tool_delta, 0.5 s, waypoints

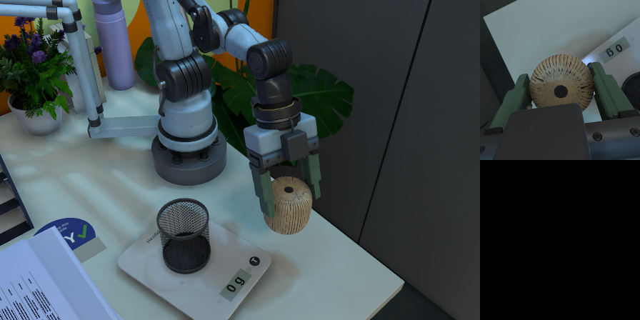R 82 510 475, 18 93 -33, -88 0 -47, 71. Camera 1414, 1 67 74, 100 -1 0

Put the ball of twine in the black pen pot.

R466616444490500523497
